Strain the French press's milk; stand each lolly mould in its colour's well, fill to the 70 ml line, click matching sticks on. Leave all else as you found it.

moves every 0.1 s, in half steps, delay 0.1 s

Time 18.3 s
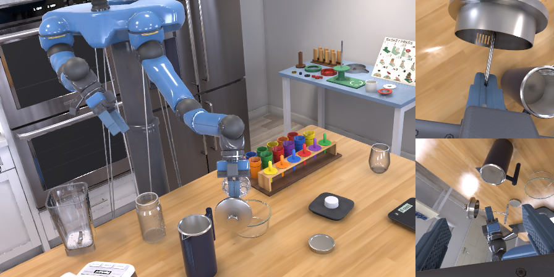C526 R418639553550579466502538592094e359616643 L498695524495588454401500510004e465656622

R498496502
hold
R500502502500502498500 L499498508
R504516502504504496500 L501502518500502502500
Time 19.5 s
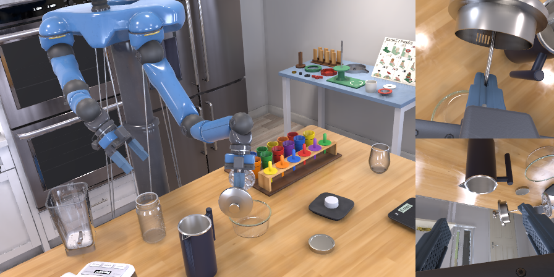C526 R426672554561573469537508593094e359636646 L502707556486587452402494519004e465683644

R513578509516524479500 L481542621496508502500
R510552507511516487500 L471542620496508500500
R506528504507510492500 L463542618496508500500
R502510502 L459546615498508498500
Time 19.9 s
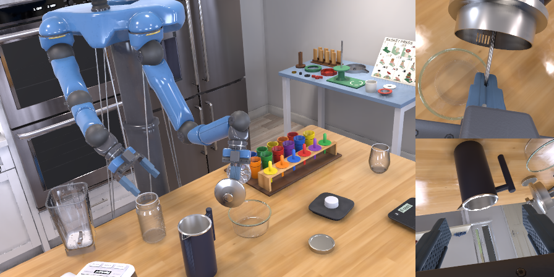C526 R430690556566568466554490584094e359646648 L498716583482585450403494525004e457698664

L455548615500506498500
L454550611500502498500
L456556609502498496500
L458560605506494494500
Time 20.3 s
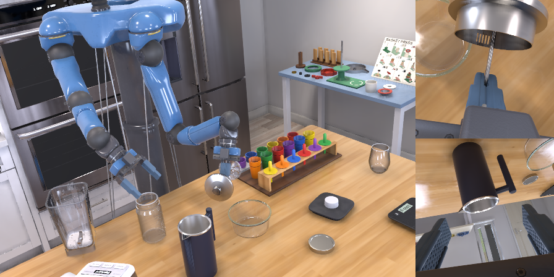C526 R430692556566567466555488583094e359647649 L489727608482584450404496528004e441707683

R498500500 L465562594508492495500
L472562576508492495500
L482560555506494496500
L492554531504496496500
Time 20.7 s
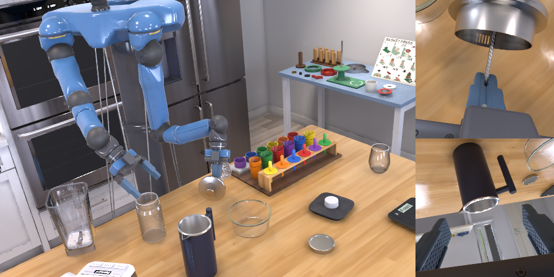C526 R430692556566567466555488583094e359647649 L481740629488588453403499523004e423709697

L497544514
L498532506500498500500
L500522502
L500512502
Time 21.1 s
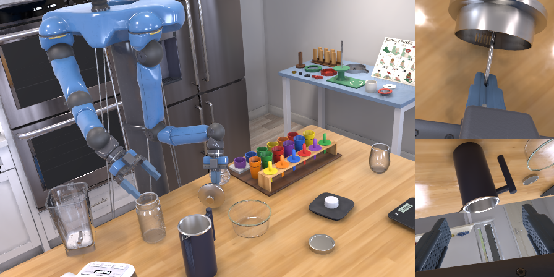C526 R430692556566567466555488583094e359647649 L480750633490588454402500521004e417708700

hold
L498500502
hold
hold
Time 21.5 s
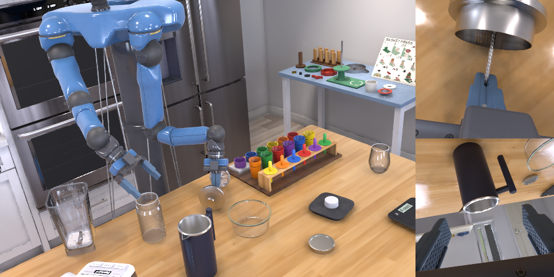C526 R430692556566567466555488583094e359647649 L480752633490588454402500521004e417708700

L500498500500500500526
hold
hold
hold
hold
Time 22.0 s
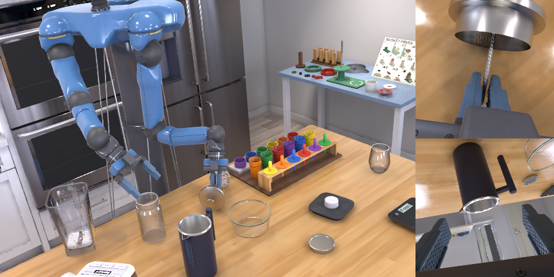C526 R430692556566567466555488583094e359647649 L480752633490589454402500521020e417708700

hold
hold
hold
L500490502500500500532
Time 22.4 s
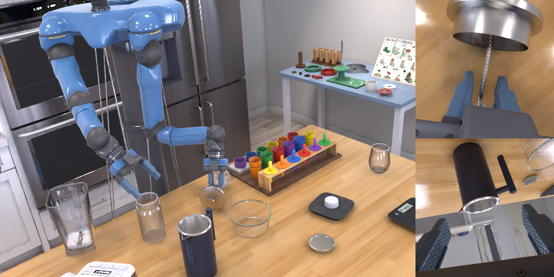C526 R430692556566567466555488583094e359647649 L480752633490588454402500521030e417708700

L500476506
L501458508502500498500
L500446506502500496500
L496442494505496488500
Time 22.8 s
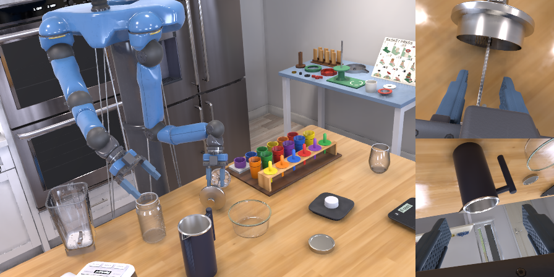C526 R430692556566567466555488583094e359647649 L480745634491589455402501521051e417708700

L491446483509494483500
L491464485507496484500
L497486492
hold
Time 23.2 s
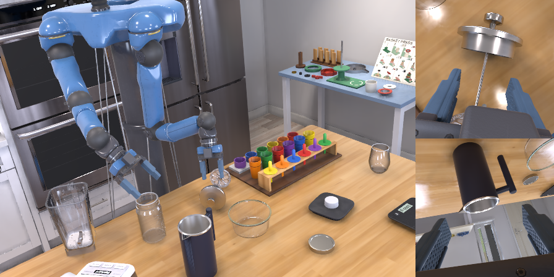C526 R430692556566567466555488583094e359647649 L479736632502591459402510518062e417708701

hold
hold
L504496494502500498500
L509490485504500494500
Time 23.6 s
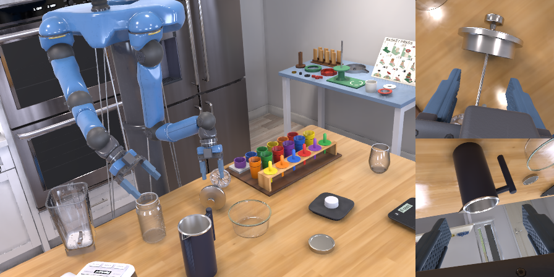C526 R430692556566567466555488583094e359647649 L479736631502591459402510518062e417708701

L516484471509498491500
L523480460513496487500
L522474445518494479500
L517470437518492473500
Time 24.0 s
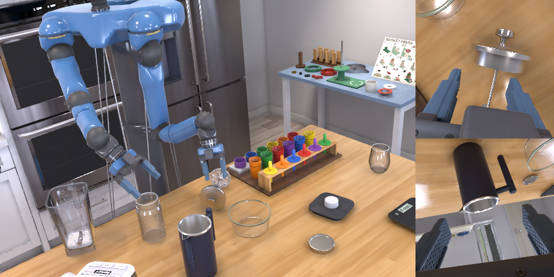C526 R430692556566567466555488583094e359647649 L483732624512594467403518517062e424709697

L498472440518490467500
L480480450519488463500
R498498502 L462490469517490461500
L453500488515490461500
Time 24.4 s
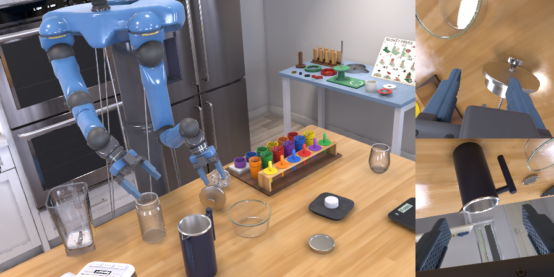C526 R430692556566567466555488583094e359647649 L481727612538591483409540514062e429708688

L453508507511492463500
L461512517508494471500
L473510518505496480500
L485506513503500488500
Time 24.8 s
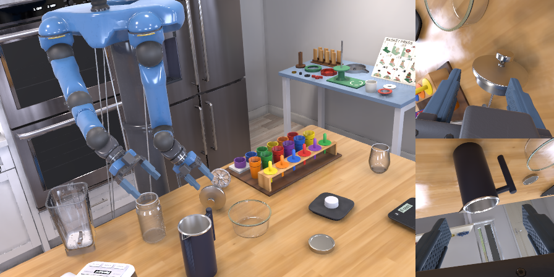C526 R430692556566567466555488583094e359647649 L471729613561579492422561513062e427709692

L493504508500500494500
hold
hold
hold
L496506494
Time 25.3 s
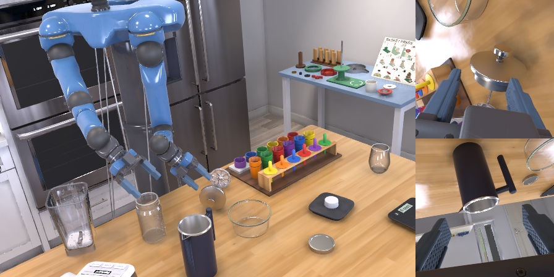C526 R430692556566567466555488583094e359647649 L470730615564577493424564513062e426709695

L495514488
L495524482502502500500
L498536478
L506548476
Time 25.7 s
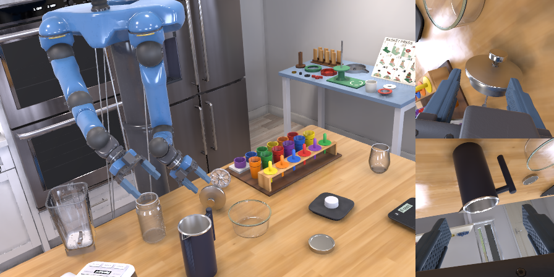C526 R430692556566567466555488583094e359647649 L469733612564577493425564514062e426709693

L516554479
L523552486
L529548494
L526536498
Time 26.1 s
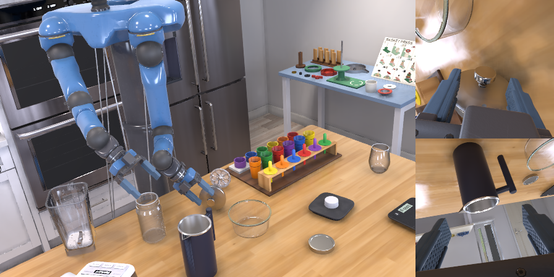C526 R430692556566567466555488583094e359647649 L472744607564577493425564514062e427709690

L520524499
L512514499
L506508500
hold
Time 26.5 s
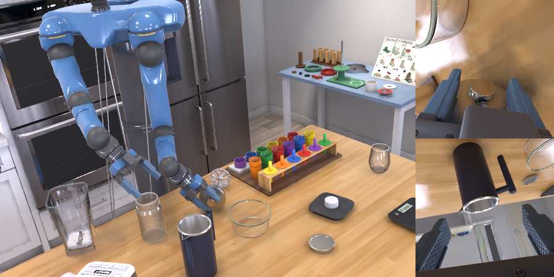C526 R430692556566567466555488583094e359647649 L477751607564577493424564514062e427709690

hold
L500498500500502500460
L500498500500502500460
L500500500500500500460
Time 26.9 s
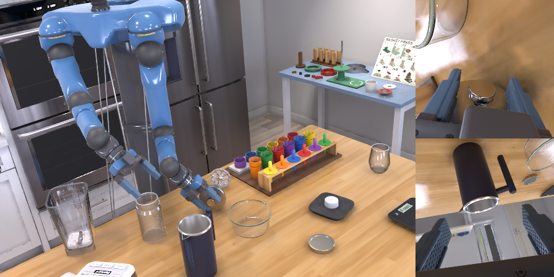C526 R430692556566567466555488583094e359647649 L477751607564577493425564515062e427709690

hold
L500498500500500500462
hold
hold
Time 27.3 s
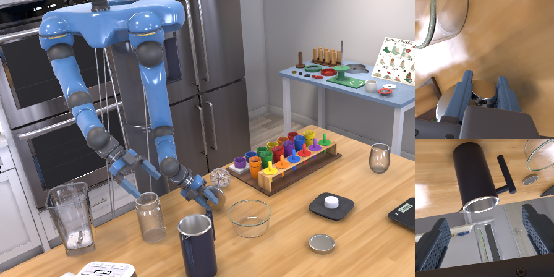C526 R430692556566567466555488583094e359647649 L477751607564577493425564514032e427709690

hold
hold
L500500500500500500500
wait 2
L498494500
L498484500
L498470502
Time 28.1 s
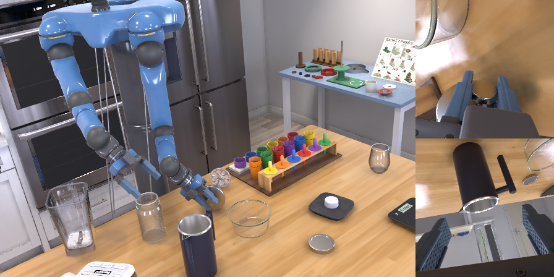C526 R430692556566567466555488583094e359647649 L477750607563577492424564514032e427709690

L498456498
L497444484500500502500
L496434468500502504500
L500428444500504506500
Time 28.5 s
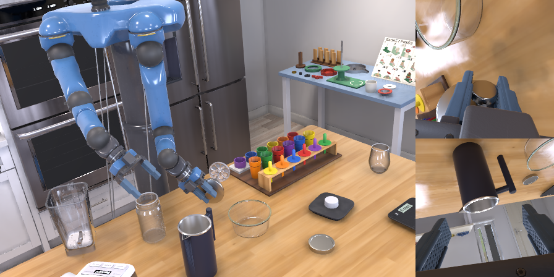C526 R430692556566567466555488583094e359647649 L477740604562578491424563514032e427708688

L502426422497506508500
L501424408497508512500
L501420400497510514500
L497416400495514514500
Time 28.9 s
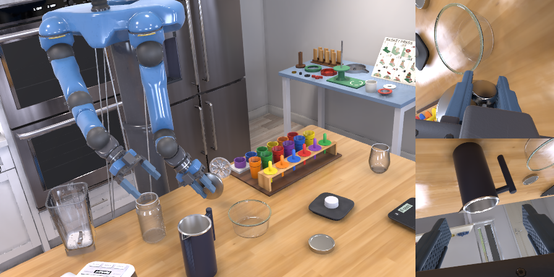C526 R430692556566567466555488583094e359647649 L477724586556582487420557517032e430705671

L491414401493516514500
L485414401493518514500
L479414402493518514500
L471416402493520514500
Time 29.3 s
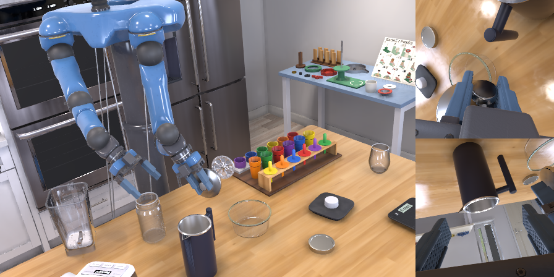C526 R430692556566567466555488583094e359647649 L474705564544587476416549524032e435695648

L463420401493524514500
L453422400491526515500
L445426402491528515500
L437428403489530515500
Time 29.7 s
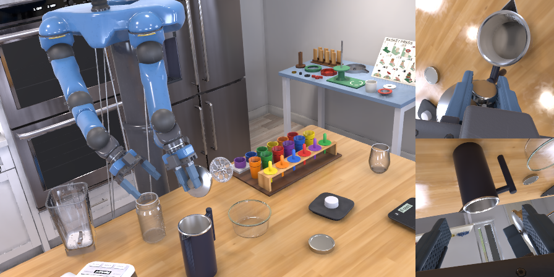C526 R430692556566567466555488583094e359647649 L465688541528589465417541537032e437681630

L431432405487530519500
L423438404484528523500
L419446406482528525500
L422456416482524525500
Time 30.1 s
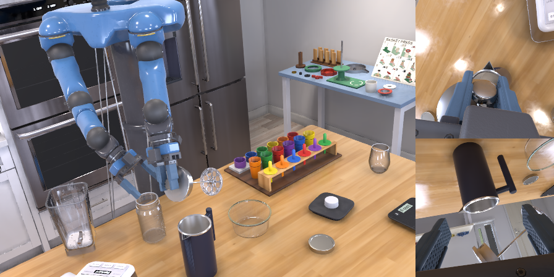C526 R430692556566567466555488583094e359647649 L449674520505588452421533551032e437665617

L433464433482520523500
L451476452487514517500
L468486472491508513500
L485494489
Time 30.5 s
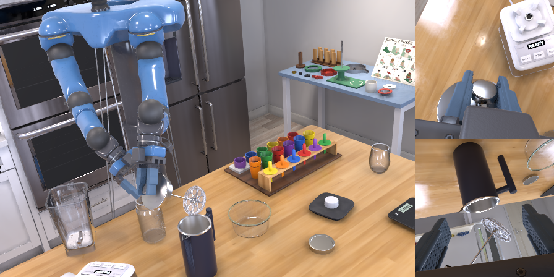C526 R430692556566567466555488583094e359647649 L436667506485581444424527559032e436654612

L496500500
L500500502
hold
hold
L502508502498500500500
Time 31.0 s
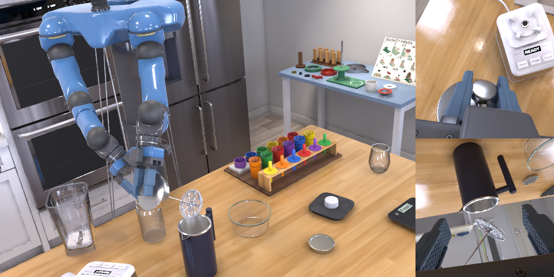C526 R430692556566567466555488583094e359647649 L435667505483580442423526559032e436653611

L504518502496500502500
L506530502492500503500
L506536504490500503500
L504540504492500503500
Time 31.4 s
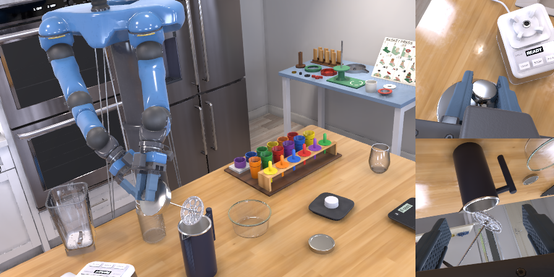C526 R430692556566567466555488583094e359647649 L436673506481576438423528557032e437660615

L502538502496500504500
L502538504498500504500
L502536504498500504500
L502528504
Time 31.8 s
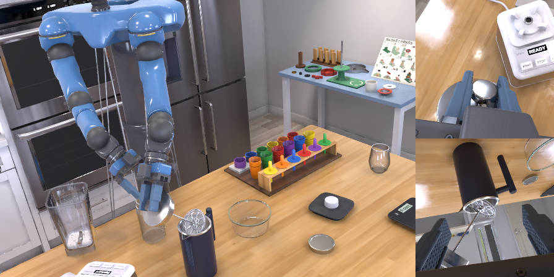C526 R430692556566567466555488583094e359647649 L437681506479574436422527557032e438664617

L502518504498500502500
L502508502
hold
hold
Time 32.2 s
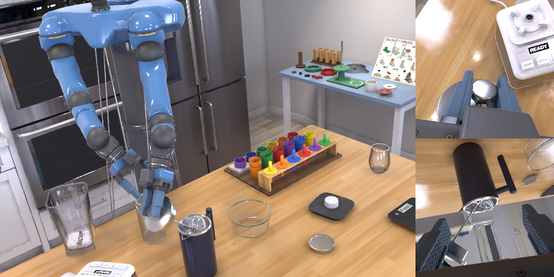C526 R430692556566567466555488583094e359647649 L437685506478573435422526556032e438667619

hold
hold
L500496502
L500494502
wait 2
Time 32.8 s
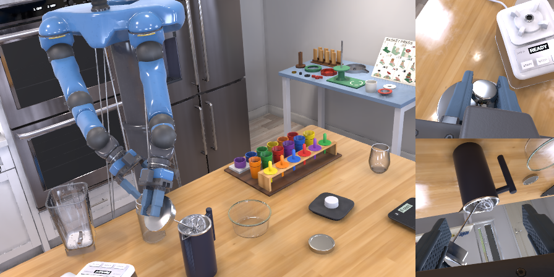C526 R430692556566567466555488583094e359647649 L437685506478573435422526556032e438667619

hold
L504498506498500502500
L509496511495500508500
L521494518491500513500
L528492524487498519500
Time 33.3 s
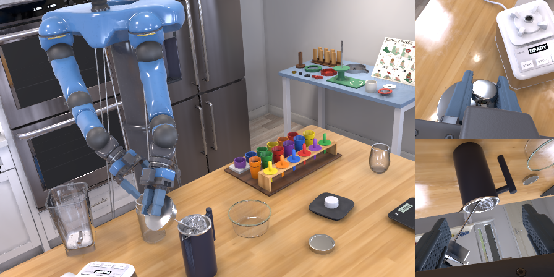C526 R430692556566567466555488583094e359647649 L438684507476571434421525556032e439669621

L534492529486498521500
L536492531488500521500
L536494529489500519500
L534498529491498517500
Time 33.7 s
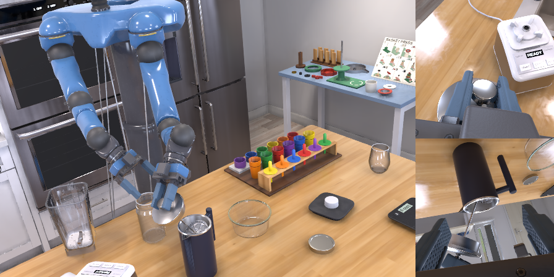C526 R430692556566567466555488583094e359647649 L445683512466559427417518553032e445676628

L536500531493498518500
L538500531493498518500
L538500529493498518500
L536504531493500518500
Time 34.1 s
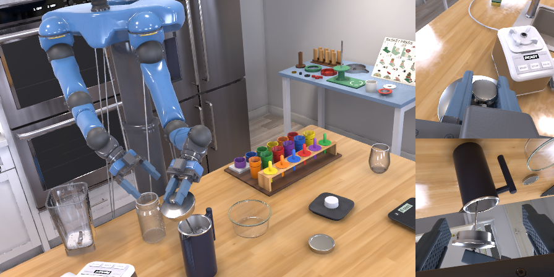C526 R430692556566567466555488583094e359647649 L453683518459548422415510551032e450682634

L536504529493500516500
L534506527493500516500
L526506522495500512500
L517506517498500506500
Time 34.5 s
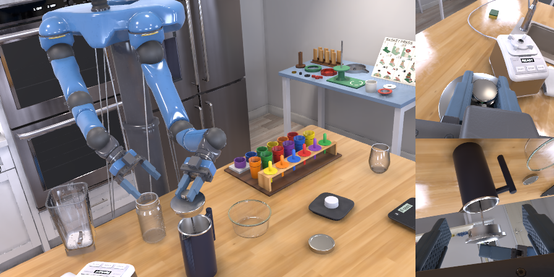C526 R430692556566567466555488583094e359647649 L461684524454537420414502550032e454685640

L509506509
L504506504500500500500
L502510502
L500512500
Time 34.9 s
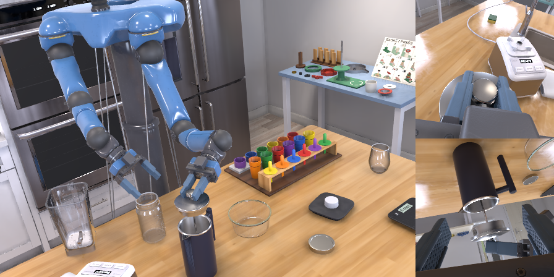C526 R430692556566567466555488583094e359647649 L464685526453534419414500550031e455686642

L500514500
L500516498
L502516498
L500516500
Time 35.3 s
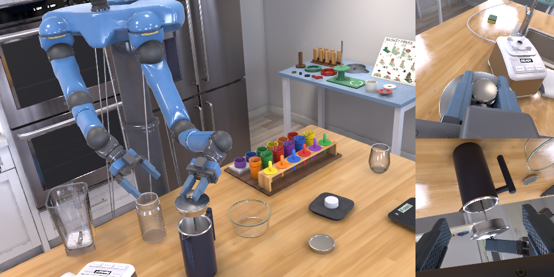C526 R430691556566567466555488583094e359647649 L464686527453534419414500550031e455686642

L500518500
L500518498
L500518498
L500518498
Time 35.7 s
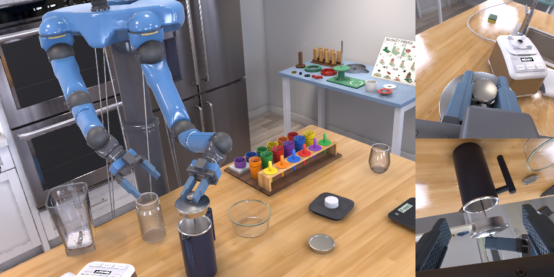C526 R430691556566567466555488583094e359647649 L464688527453534419414500550031e455687643

L500520498
L500520500
L500520500
L500522498
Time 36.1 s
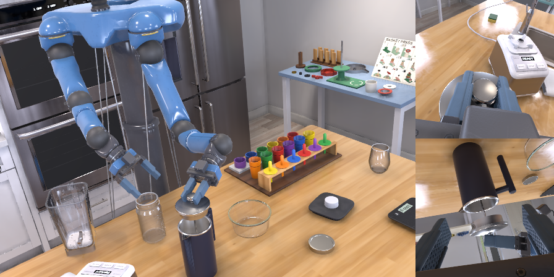C526 R430691556566567466555488583094e359647649 L464689527453533419414500550031e454687643

L500522498
L500522498
L500522498
L500524500
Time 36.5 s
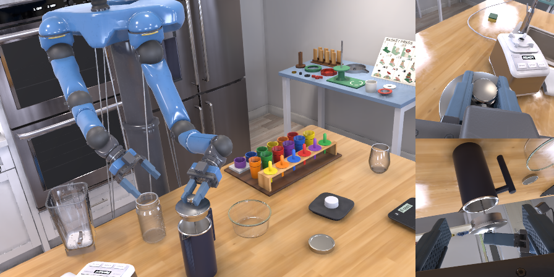C526 R430691556566567466555488583094e359647649 L464690527453533418414500550031e454687643

L500524500
L500524498
L500526498
L500526498
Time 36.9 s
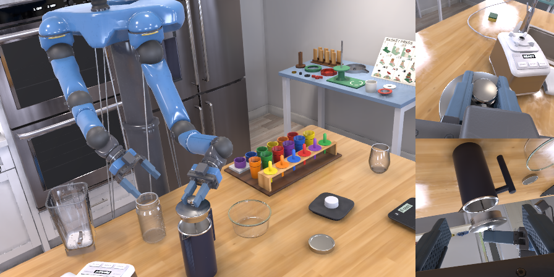C526 R430691556566567466555488583094e359647649 L464692527453533418414500550031e454687643

L500526498
L500526498
L500526498
L500528498
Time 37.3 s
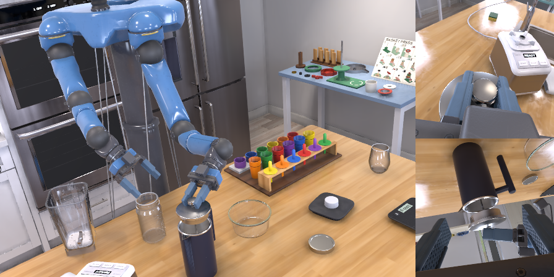C526 R430691556566567466555488583094e359647649 L464693527453533418414500550031e454687643

L498528498
L498528498
L500528498
L500528498
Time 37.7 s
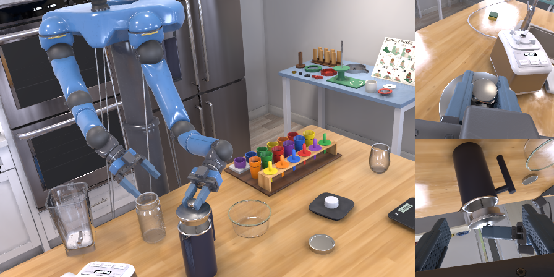C526 R430691556566567466555488583094e359647649 L464694527453533418414501550031e454688644

L500528498
L500528498
L500528498
hold
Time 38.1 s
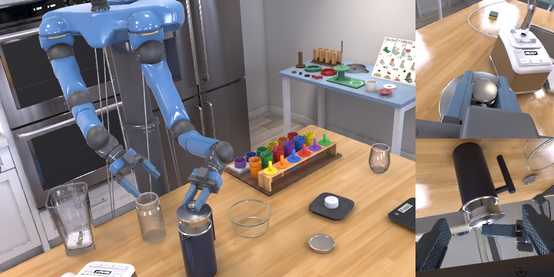C526 R430691556566567466555488583094e359647649 L464696527453533418414500550031e454688644

hold
hold
hold
L498518498
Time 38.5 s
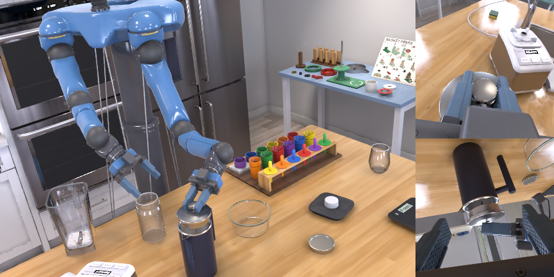C526 R430691556566567466555488583094e359647649 L464697527453533418414500550031e454688644

L498518498504498498500
L500516498504494500500
L500514496504488500500
L500514494504478498500
